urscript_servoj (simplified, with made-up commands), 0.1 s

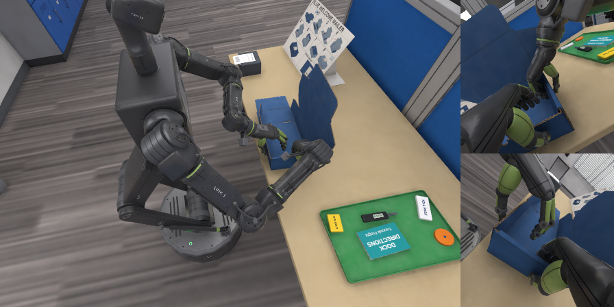R joints 37 30 -33 88 74 -83 -54, 477 -142 820, 0 0 -100, 10 100 0, 18, tips 15 33 123, 21 66 125, 4 66 125, -12 66 121, -27 64 109. L joints 53 10 -91 114 0 -94 95, 397 -90 851, 25 -18 -95, -96 6 -27, 58, tips 15 -10 124, 21 -83 125, 4 -83 125, -13 -84 122, -28 -85 109. Torso joints 413. Base. Camera 159 -649 1664, 6 58 -81, 98 -20 -7
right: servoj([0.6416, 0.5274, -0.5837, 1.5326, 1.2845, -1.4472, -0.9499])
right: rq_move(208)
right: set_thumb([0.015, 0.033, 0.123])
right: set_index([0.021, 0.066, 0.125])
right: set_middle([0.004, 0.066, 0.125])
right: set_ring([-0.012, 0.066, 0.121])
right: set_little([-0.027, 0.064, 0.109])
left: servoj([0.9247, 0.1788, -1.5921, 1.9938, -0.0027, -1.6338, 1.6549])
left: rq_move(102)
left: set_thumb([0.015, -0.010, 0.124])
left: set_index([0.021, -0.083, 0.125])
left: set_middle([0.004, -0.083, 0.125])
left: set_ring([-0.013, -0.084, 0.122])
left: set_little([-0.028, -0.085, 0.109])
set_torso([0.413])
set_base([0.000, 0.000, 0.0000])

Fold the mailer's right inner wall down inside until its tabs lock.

right: servoj([0.6416, 0.5267, -0.5860, 1.5302, 1.2805, -1.4481, -0.9486])
right: rq_move(247)
right: set_thumb([0.017, 0.054, 0.115])
right: set_index([0.021, 0.051, 0.121])
right: set_middle([0.004, 0.060, 0.123])
right: set_ring([-0.012, 0.063, 0.120])
left: set_index([0.021, -0.084, 0.125])
left: set_little([-0.028, -0.086, 0.109])
set_base([0.000, 0.000, -0.0001])
